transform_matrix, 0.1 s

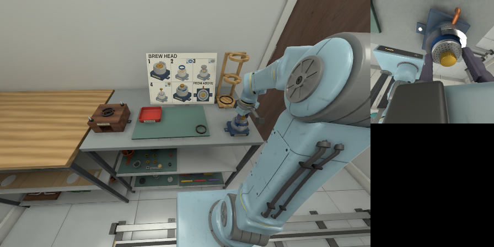R 426 -93 91, 0 0 -100, 49 -87 0, 52. Base. Camera 20 181 516, 68 -3 -73, -4 -100 0
matrix: 0.873 0.487 0.002 0.426 0.487 -0.873 0.002 -0.093 0.003 -0.001 -1.000 0.091; gripper: 0.052
base: 0.000 0.000 0.000

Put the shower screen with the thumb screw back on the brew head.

matrix: 0.873 0.487 0.003 0.426 0.487 -0.873 0.001 -0.093 0.003 0.000 -1.000 0.086; gripper: 0.047
